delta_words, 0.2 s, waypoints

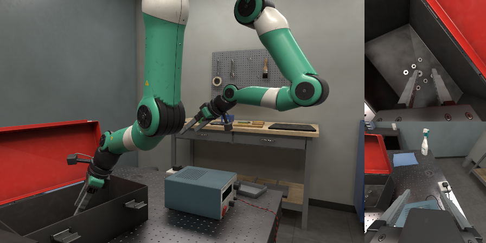R 32 152 1023, -60 60 53, 66 0 75, 80. L -314 353 760, -50 85 15, -30 -33 90, 34. Base. Camera 442, 0 11 99, 100 0 0

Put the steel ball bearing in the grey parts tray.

R up 1 L right 2 down 34 tipnear 13 cw 7 B500500500
